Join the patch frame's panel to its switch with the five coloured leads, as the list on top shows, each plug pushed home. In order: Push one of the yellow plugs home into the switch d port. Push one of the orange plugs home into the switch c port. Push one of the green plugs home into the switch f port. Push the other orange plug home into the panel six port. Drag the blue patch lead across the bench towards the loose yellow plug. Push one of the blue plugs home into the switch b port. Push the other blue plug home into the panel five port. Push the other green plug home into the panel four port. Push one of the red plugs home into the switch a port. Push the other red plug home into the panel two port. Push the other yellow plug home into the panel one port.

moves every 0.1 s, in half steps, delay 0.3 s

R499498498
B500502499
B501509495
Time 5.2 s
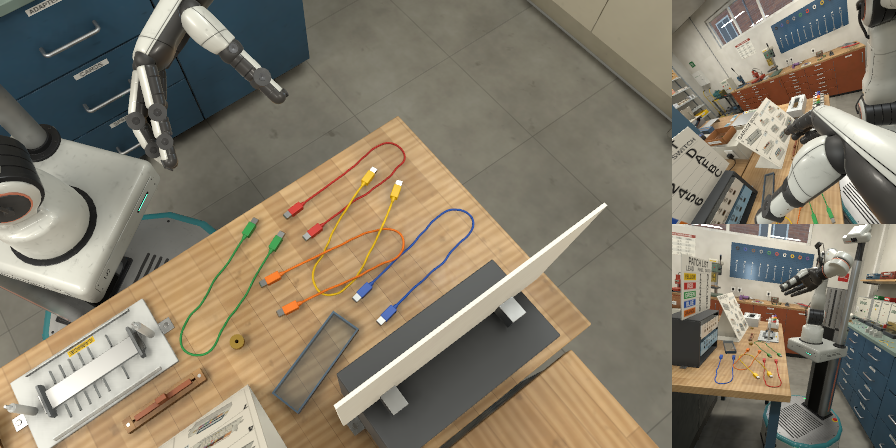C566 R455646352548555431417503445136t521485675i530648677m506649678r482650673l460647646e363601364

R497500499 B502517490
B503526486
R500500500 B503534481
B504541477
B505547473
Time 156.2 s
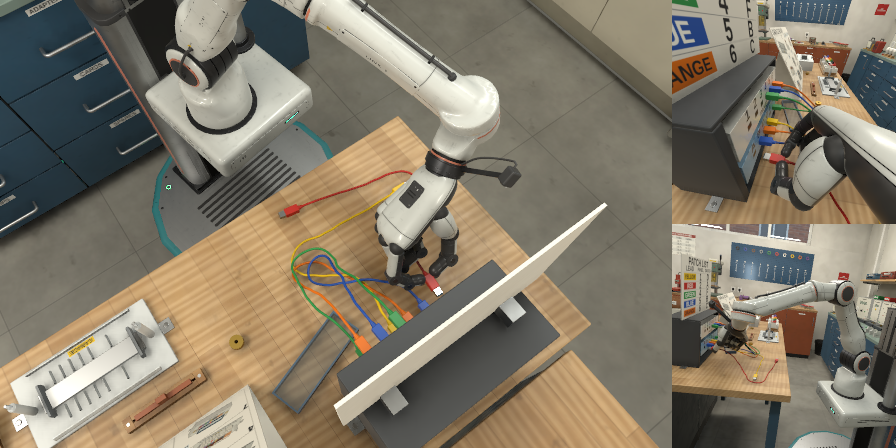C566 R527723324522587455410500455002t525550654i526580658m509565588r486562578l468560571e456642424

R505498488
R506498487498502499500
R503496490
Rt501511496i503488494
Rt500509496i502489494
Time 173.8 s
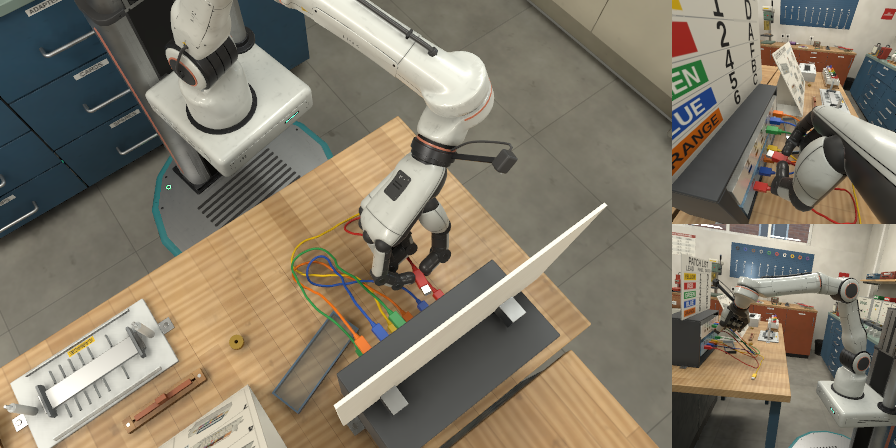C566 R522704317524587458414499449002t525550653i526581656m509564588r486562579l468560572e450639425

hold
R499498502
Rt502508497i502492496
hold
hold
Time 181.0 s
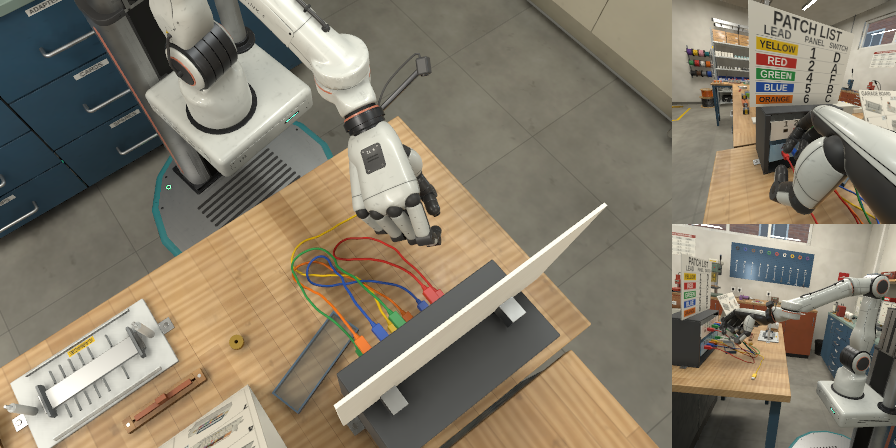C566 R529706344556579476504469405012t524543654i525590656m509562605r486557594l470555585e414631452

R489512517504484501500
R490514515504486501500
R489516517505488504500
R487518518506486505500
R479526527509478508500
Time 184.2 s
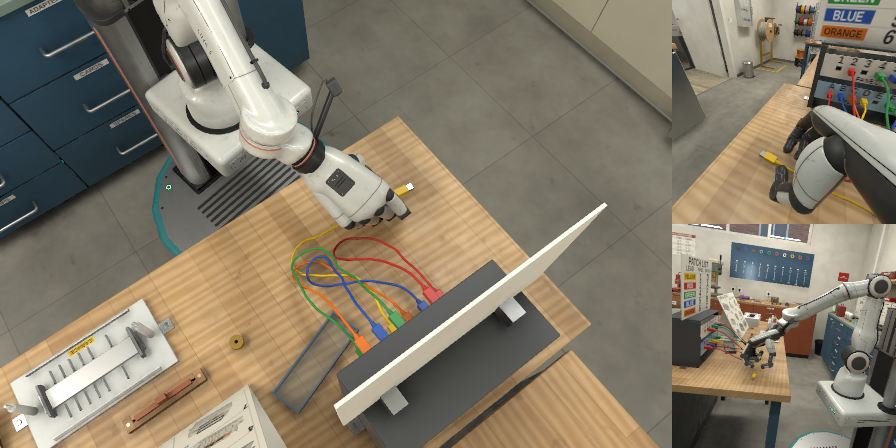C566 R515734371539587531561501421012t524543654i525591656m509562605r486557594l470555585e416630451

R504522501501502498500t500506500i500495500
R500512500
R497506500i501495500
R499506502i501496500
Rt499502501i500496501
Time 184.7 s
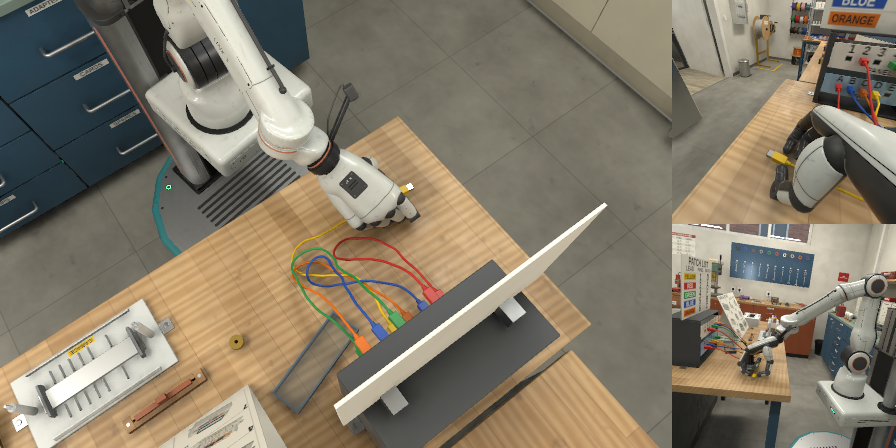C566 R519740372540586530559501419007t525547654i525587656m509562605r486557594l470555585e419630447

Rt499502501i500496501
Rt499501499i500498499
Rt500509496i501491495m500500496r500500497l500501497
Rt501516492i503485491m500499495r500500496l501501496
Rt501518492i503484491m500500495r500500496l501501496
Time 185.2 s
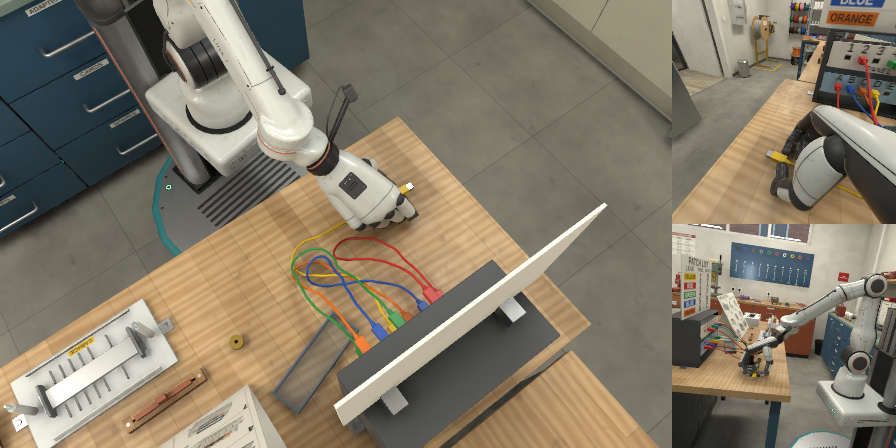C566 R518740372540586530559500419003t525548654i526582657m509562605r486557594l470555585e419630447

R499502502t501519492i503483491m500500495r500500496l501501496
R498496499m500500496r500500496
R498486496t502518492m500500496r500501496l500501497
R495464490t502516493i503484491m500500496r500501496l500501497
R495446485t502512495i503487493m500500496r500501496l500501497
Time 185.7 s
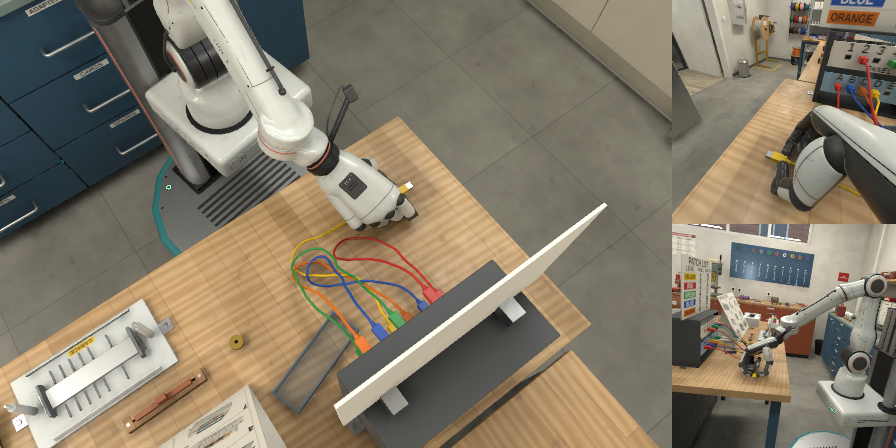C566 R518740372540586530559501419000t525550653i526581656m509562598r486557588l470557579e419630447

R494436482498502499500t501511495i502488494m500500496r499501496l500501497
R497432476497506497500t502513494i503486493m500501496r499501497l500501497
R502428467492512494500t502515493i503485491r499502498
R508426460488520487500t502517492i503483490m500502498r500502498
R514440459486526483500t502518491i503482489r500502499
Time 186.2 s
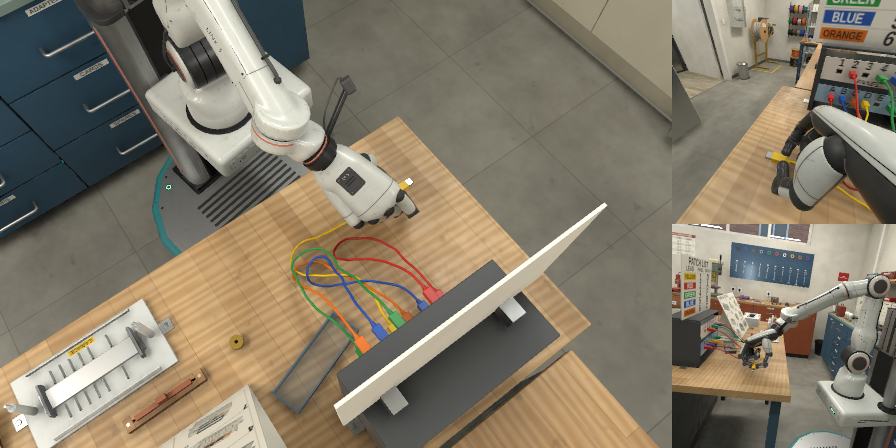C566 R518728369542586529558499418000t524550654i526581656m509562591r486558581l469559574e415631452

R515456460486530483500t503518491
R517466462485532484500
R518470463486532485500
R512482474489524491500
R507490485494516495500
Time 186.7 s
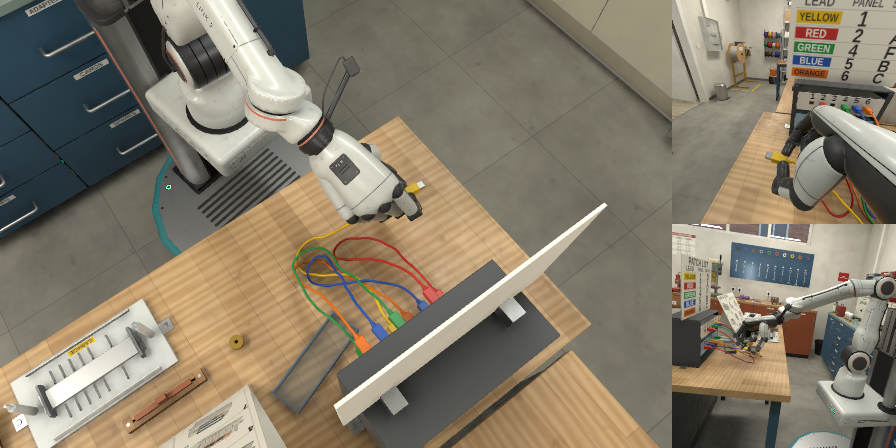C566 R522711356557582508537483409001t524550654i526581656m509564589r486561580l469559572e411631457

R508490491494510495500
R506488490494510495500t502516493i503484491
R503494490497510497500t502512495i502488493m500501499r499501498l500501499
R502494491497510497500t501507497i501492496
R505490488497514497500
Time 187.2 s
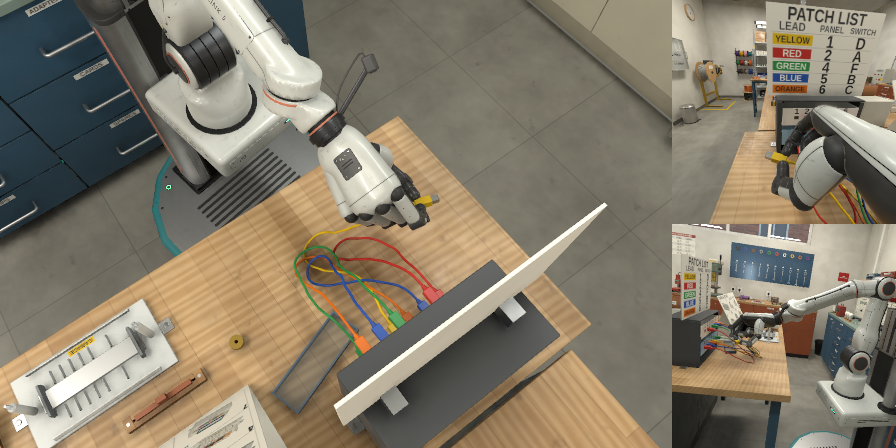C566 R525707349562578490518473405001t525550654i526581656m509564589r486561580l469559572e410631457

R510482479495524496500m500499500
R513480469495534496500m500499501r500500501
R514480468495538496500t502509496i502490495l501499501
R513482469497538497500t502511495i502488493
R511484472500538497500t502513494i503486492
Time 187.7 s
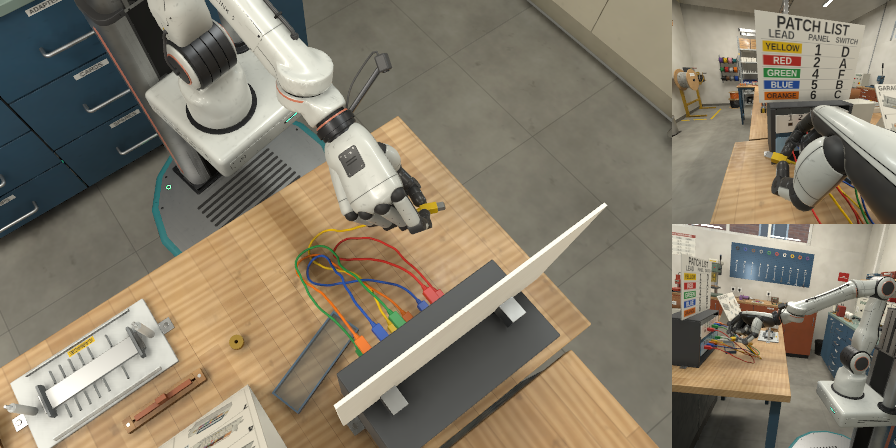C566 R527704344562575478502470405001t524550654i526581656m509564588r485561578l468560571e412631453

R508486475503538500500t502515493i503485491
R508488478506538500500t502517492i503483490
R507490480507538498500t503518492i504482490
R503492481508538499500
R503492481508538499500
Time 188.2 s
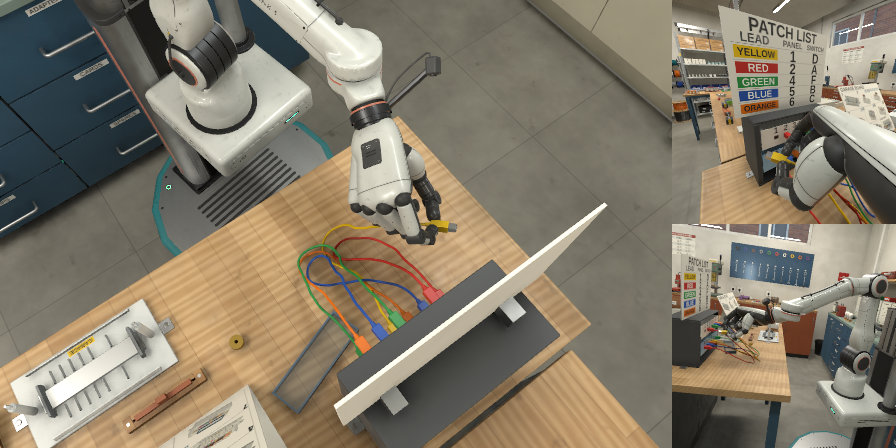C566 R529700335550575456464472411001t525550654i526581656m509564589r485561579l469559572e422631445

R501496483511536499500
R499496483514536496500
R499496486515536495500
R498498487515534495500t504518491i494483489
R495500488515534495500
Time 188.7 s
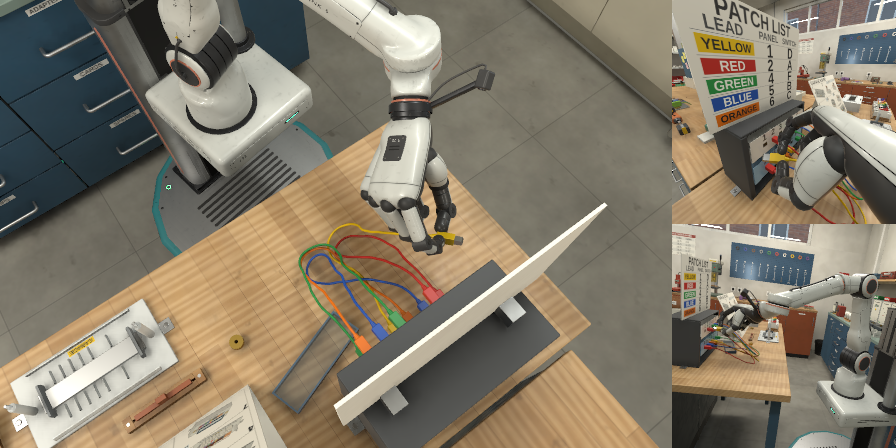C566 R529699331535579450438480425000t525551654i536579656m509564589r485561579l469559572e437633438

R492500488516532493500
R493500489516528493500
R493504486514524493500
R497514482508516497500
R501522477504508498500
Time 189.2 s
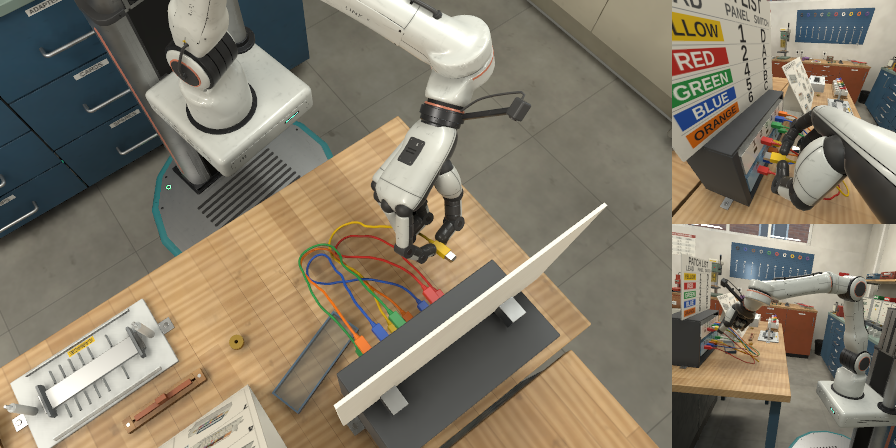C566 R528700328524585454414496448000t525551654i530581656m509564589r485561579l469559572e449638430

R501520483501504498500
R499512489t505518491
Rt505515492i499484490
R498498499t505511495i498488493m500501499r500501499l500501499
Rt503507497i498492496r500501498
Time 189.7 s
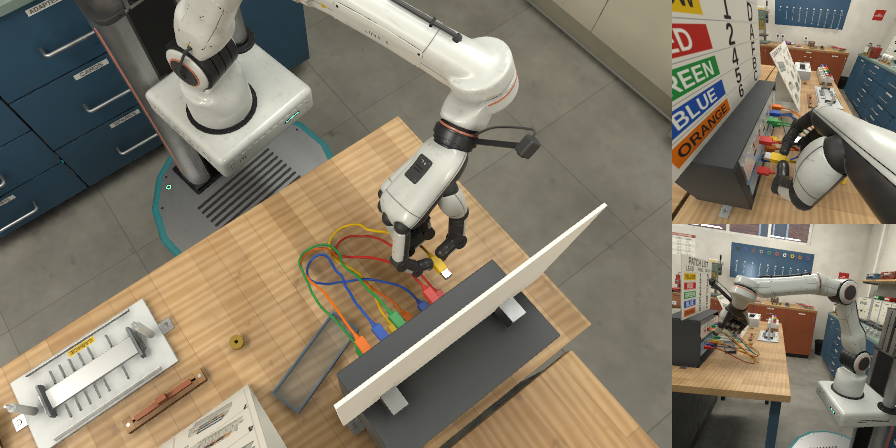C566 R528705324522587456410500456000t525551654i530581656m509564589r485561579l469559572e454641425

Ri501493497r500501499
Ri501494497l501499500
Rm500499501l501499501
R497498500500498500500
R500498497500492503500
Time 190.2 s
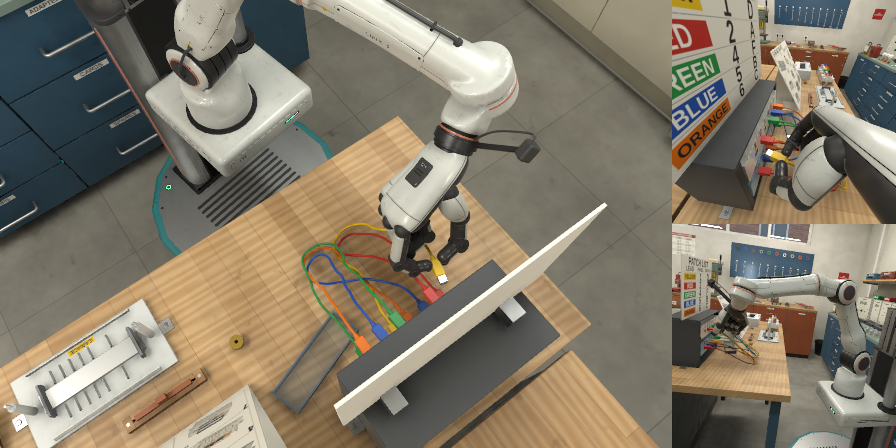C566 R528705323522587455410500456002t527550654i526581656m509565588r486562578l468560571e455641425

R500496494500488506500
R501496493500486506500
R502498491500486506500
R502498491500488506500t498509497i502491496r500499500
R501498493500494503500
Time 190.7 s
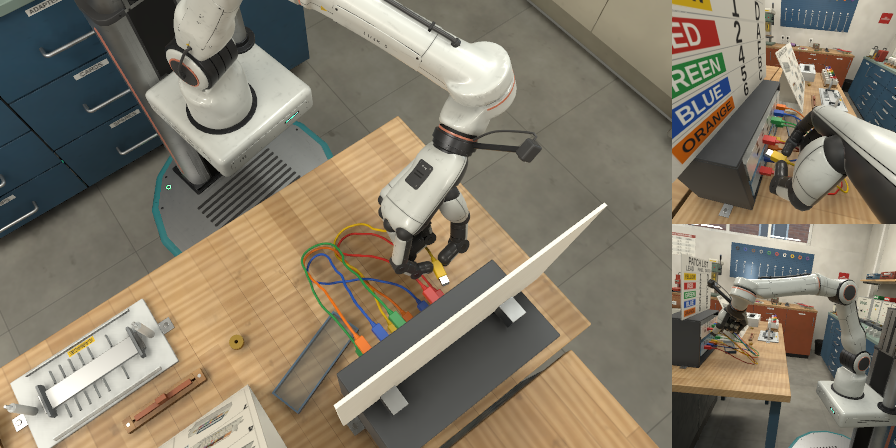C566 R529705322522588457413497450002t527550654i526581656m509564589r486562579l468559572e453641426

hold
hold
hold
hold
hold
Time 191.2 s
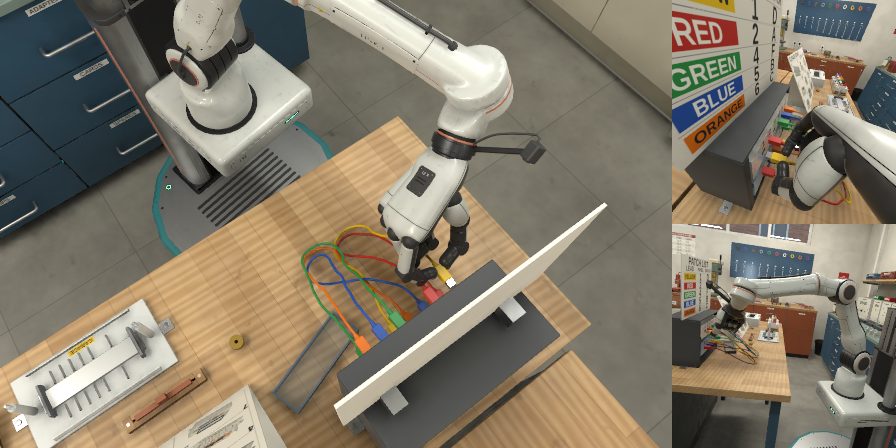C566 R529705321522589459417495444001t524550654i526581657m509564589r486561579l468559572e453641425

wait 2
R496496499501510498500
R495496496502520494500
R498498493503516497500t501510496i501489495
R501498493t502512495i502488494
R502498494500502500500t502511495r500501500
R504498493t502509496i502490495
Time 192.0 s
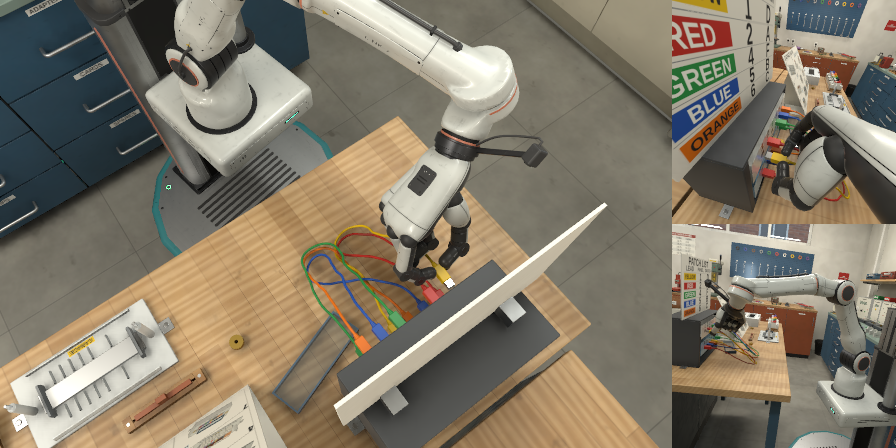C566 R529704320520588458412497452001t524550654i526581657m509564589r486561579l468559572e457643423

R505498491500506500500
R504498493500510500500
R505500494498512499500t502510496i502489495
R504500493498510499500t502512495i502487493
R502500494t503514494i503486492
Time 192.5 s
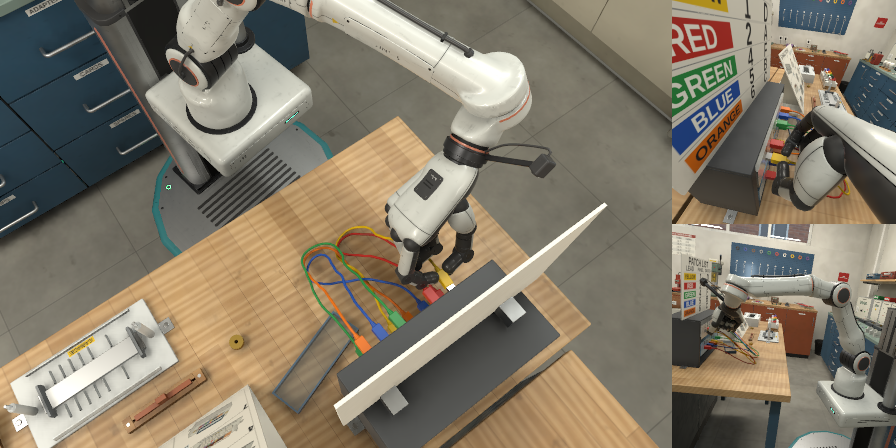C566 R530704318518589458410497456001t524550654i526581657m509564589r486562579l468559572e460646420

Rt503516493i503484491
Rt504518492i504482490
Rt504520491i504480489
Ri501481489
hold
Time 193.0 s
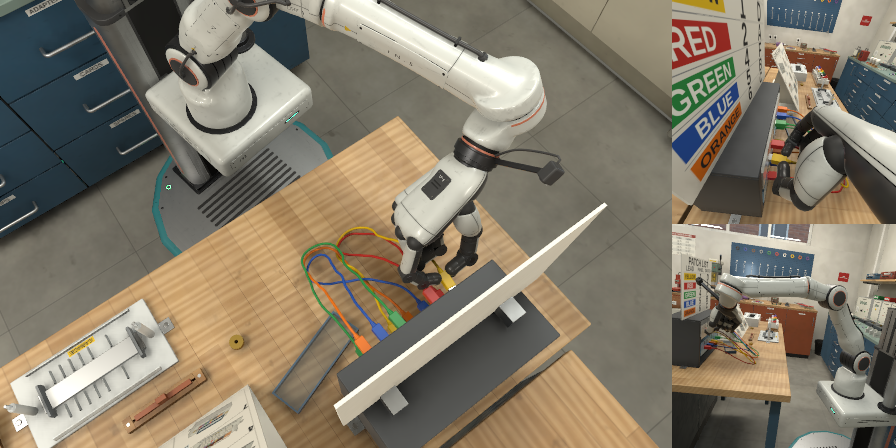C566 R531704318516588456408497462001t523550654i526581657m509564589r486562579l468559572e463648419

R500504497
Rm500500501r499500500
Rt505513493i502487492m500499505r500499502l501499502
Rt504503498i500498497m500499508r500497508l502497507
Rt503497500i499505499m499499513l501497508
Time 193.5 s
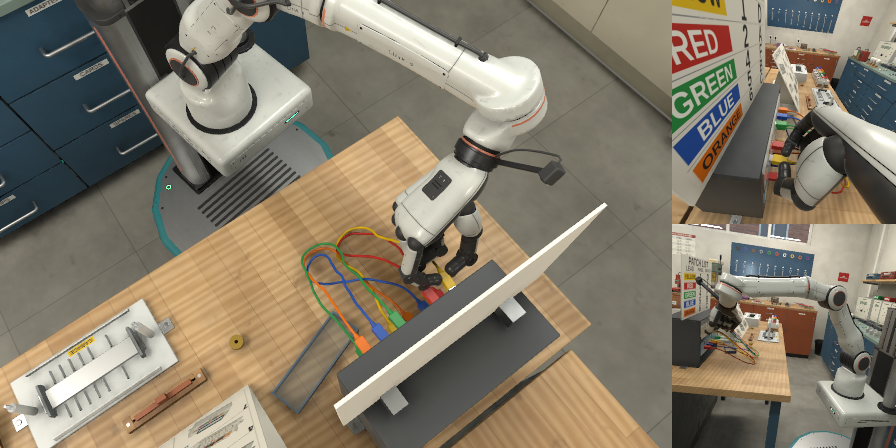C566 R531704317516588456408497461000t521551654i526581657m509564589r486562579l468559572e463648419

Rt503496501i499506501m499499511
Ri499506501r500500503
R496502499i499506502m500500503r500500503l501500502
R493502502499498504500r500500503l501500502
R489502507495496509500i499505503r500500503l500500503
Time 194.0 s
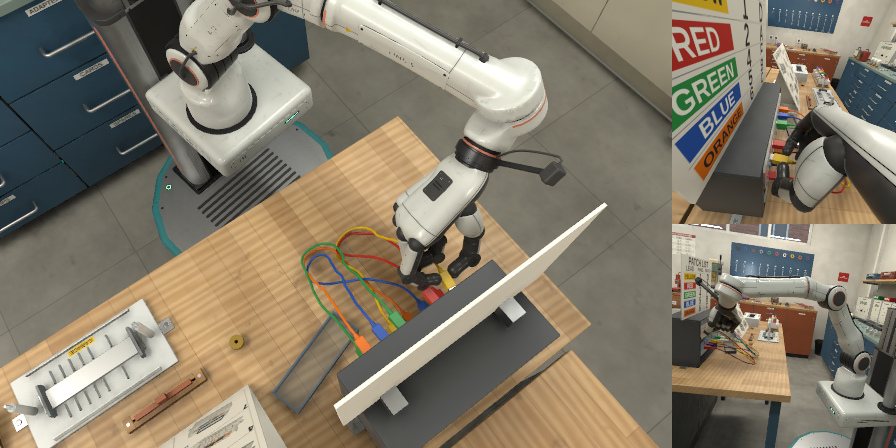C566 R532704317516588456408497461005t525547654i526584655m509561604r486559588l469556580e463648419

R485502514488494514500t500501500
R486502517486492517500r500499502l501500502
R491502513488492514500i500499500
R496502507492494509500i500497499r500499501
R497502503498498506500r500499501
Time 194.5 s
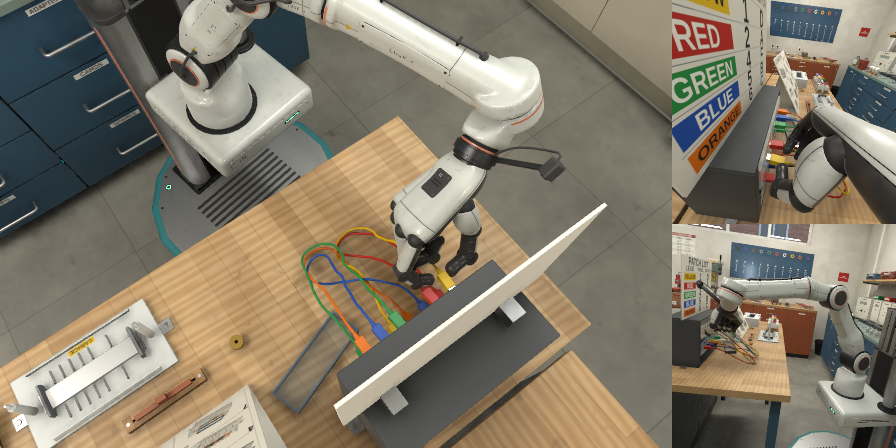C566 R529705319510587451410487458008t525546655i525590658m509562605r486559592l469556584e462646422

hold
hold
hold
R498502499t500502500i501496499
R498506499t500504500i501494500
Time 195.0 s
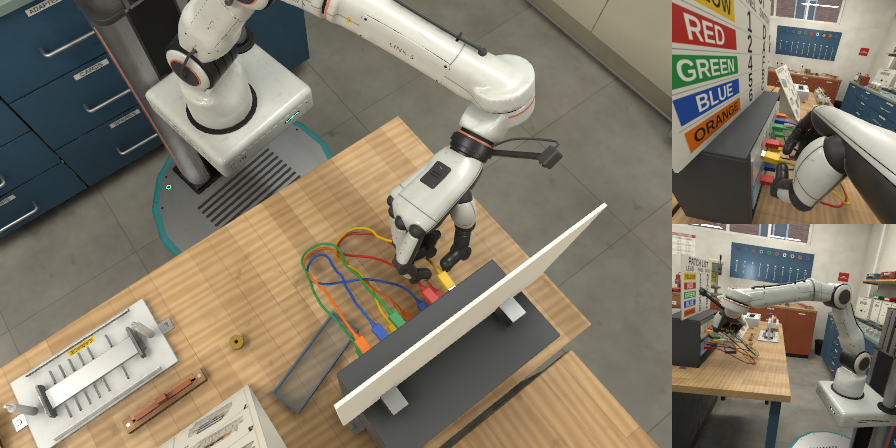C566 R528705320506585448412479456007t525547655i525588657m509561605r486557594l470556585e462646423

hold
Rt499503500i500495500
R495494496t500503500i501494500
R497490492t500503500i501494500
R501492490t500500499i500499499
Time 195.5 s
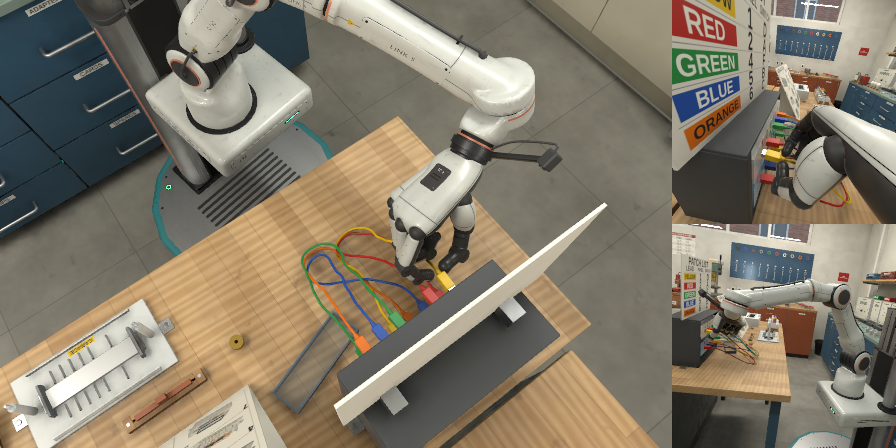C566 R528706320506585448413479456000t524551655i526581657m509561605r486557594l470556585e462646423

R506494490t501508496i501491495m500500498r500500498l500500498
R509496489t503516492i503484491m500500495r500500496l500500496
R511496491t504521490i505479488r500500496l501500496
R509498489m500500495r500500496l501501496
R509502489m500500496r500500496l501501496
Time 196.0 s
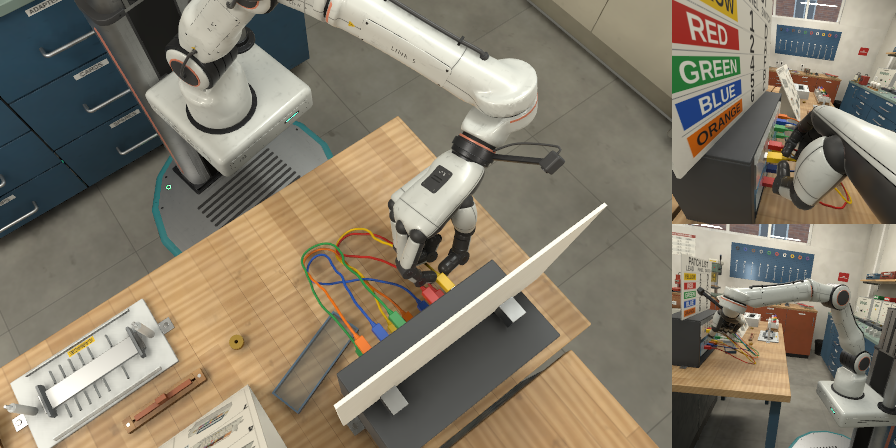C566 R529705318506585448412480457000t523552655i526580658m509562603r486557592l470556583e463647422

R505502491i505478487m500500496r500501496
R502498491m500500496r500501496l500501497
R497500497m500500496r500501496l500501497
R492500501m500500496r499501496l500501497
R493500502t503521489m500501496l500501497
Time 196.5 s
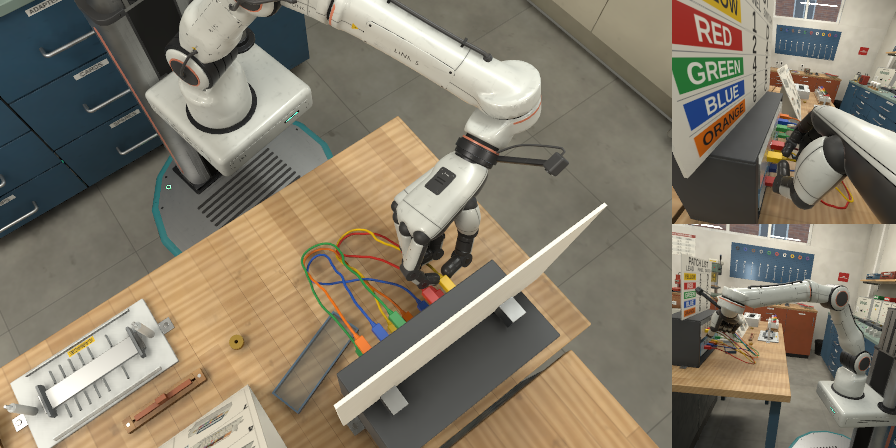C566 R530705318507585447412480457000t524552655i526580658m509562595r486557584l470558576e464648421

Rr499502498
Rm500502498l500501498
hold
Rr500501499
Rt502516491i503485490m500500503r500500502l501499502
Rt500506496i501496496m500499505r500498509l501498504
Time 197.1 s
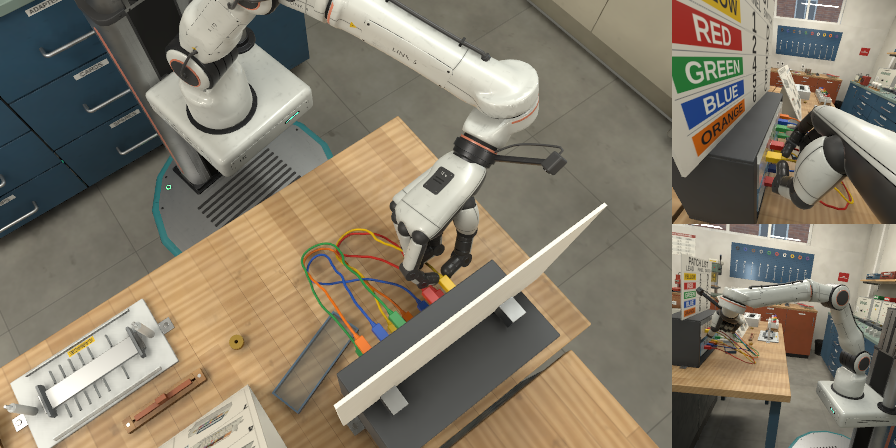C566 R529705318507585447413479456000t525551656i526579658m509564589r486560580l469559572e463647422

Rt500499499i500504499m500498513r500498507l501497510
Rt500498499i500505499l501498506
Ri499505500r500500503l500499503
Rt499498500i499502500m499500503l500500503
Rt499500500m499500503r500500503
Ri500499500m500500502r500500503
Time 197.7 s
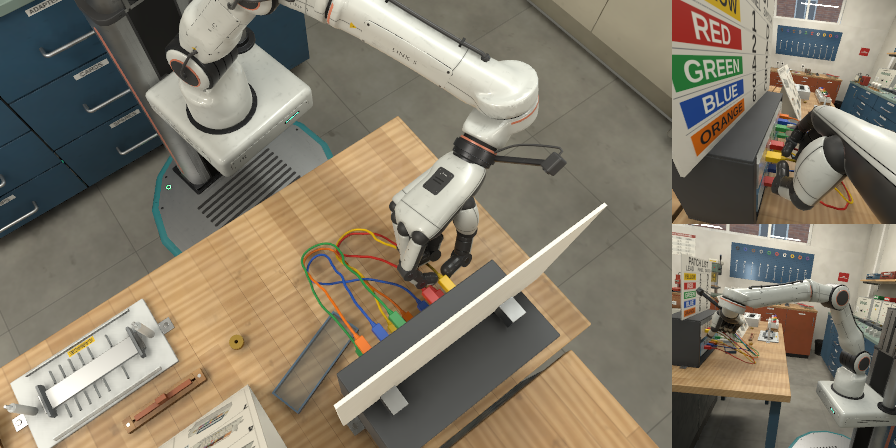C566 R529705318506585448413479456002t525550655i526584656m509562602r486558588l470556581e463647422

Rt500501500r500500503l501500502
hold
hold
R495494503
R492488506
R488474514
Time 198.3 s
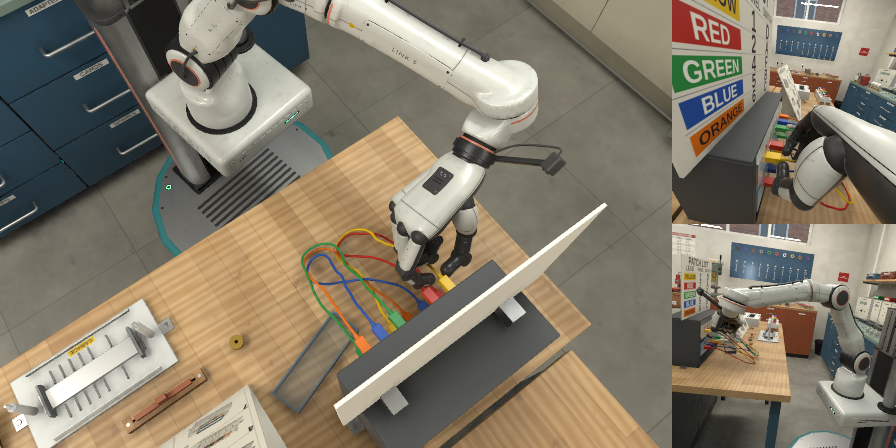C566 R529705318506585448412480456002t524550655i525584657m509561605r486558593l470556585e463647422

R482462521501498498500t501496500i500503500
R471450533504496495500
R464440543506492492500t500497500
R457436550510488488500t500494500i499506500
R452436553511486483500t500498500i500502500
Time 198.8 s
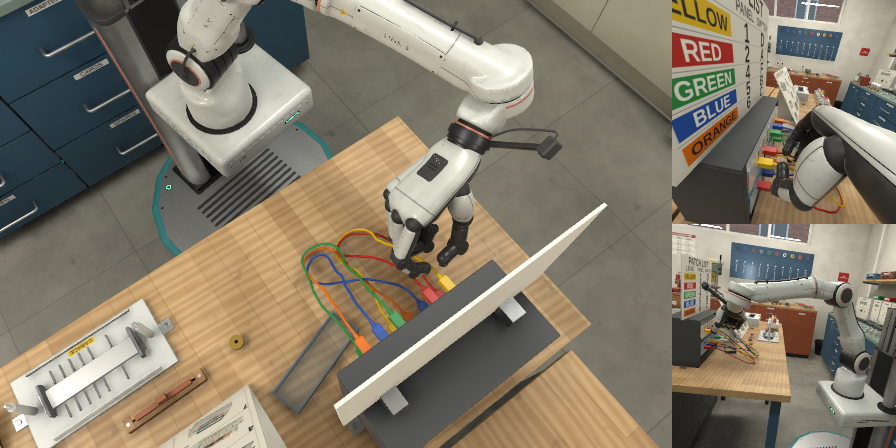C566 R525696324510585449413482454007t525546655i525587657m509562605r486558593l470556585e456642426

R456442549510488485500t500494500i499506500
R463454540508490488500t500499500i500501500
R476470525505492491500t499494500i499506500
R487484512t499495500
R495496506503500500500
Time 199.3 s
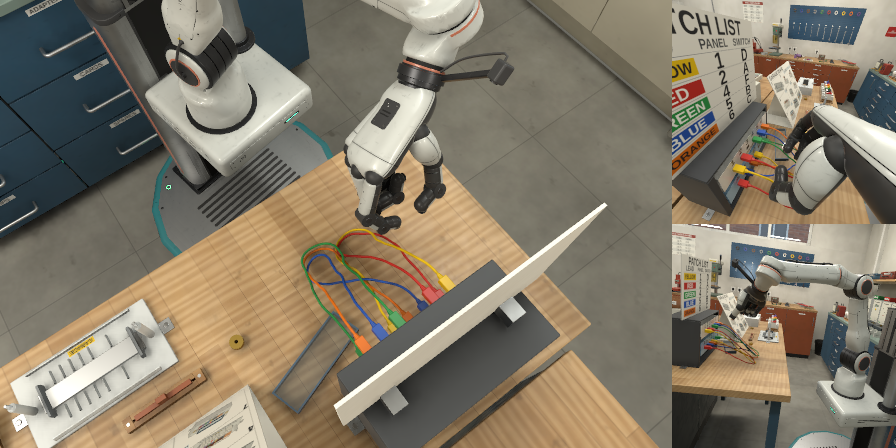C566 R516682336526587457418497443016t525541655i525593657m509562605r486558593l470556585e435632438

R499498502
hold
hold
hold
hold
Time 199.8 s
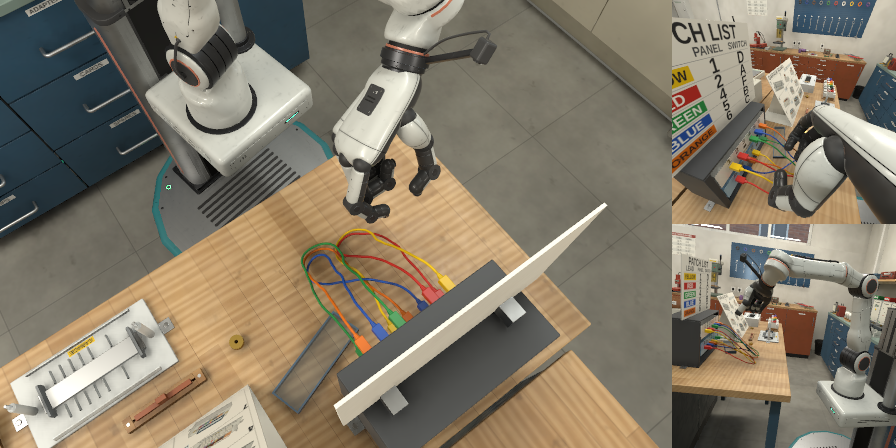C566 R514680338528587459418499442022t524536655i524597657m509562605r486558593l470556585e432632440

hold
hold
hold
hold
hold
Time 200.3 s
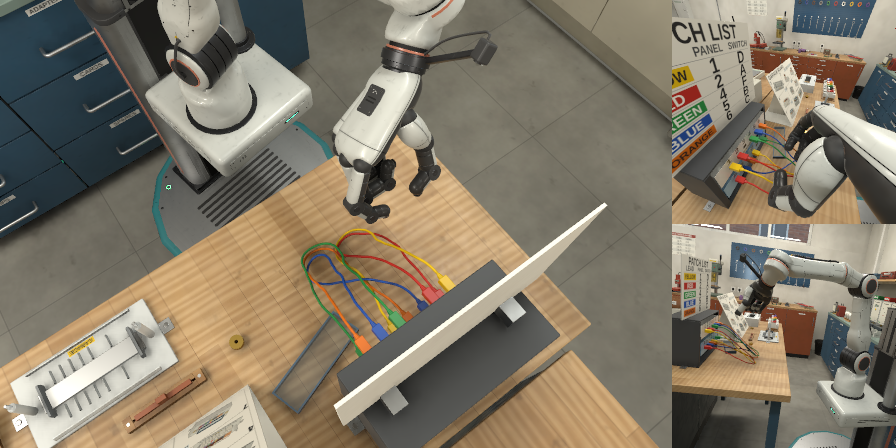C566 R514680338528587459418499442022t524536655i524597657m509562605r486558593l470556585e432632440

hold
hold
hold
hold
hold
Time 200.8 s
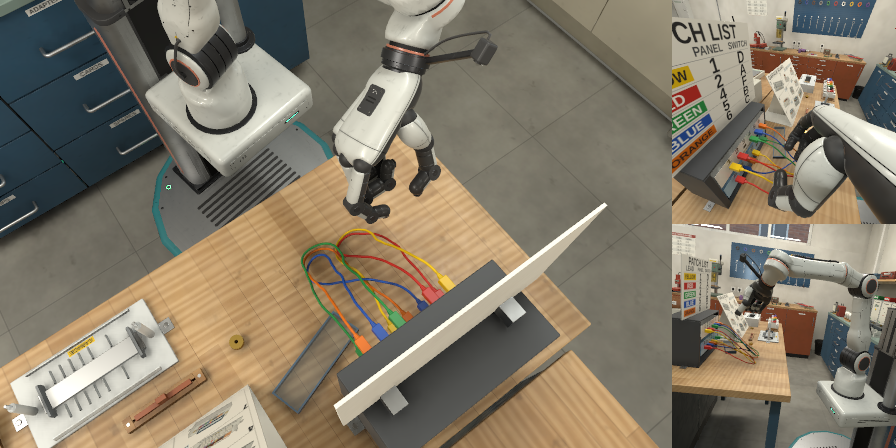C566 R514680338528587459418499442022t524536655i524597657m509562605r486558593l470556585e432632440

done
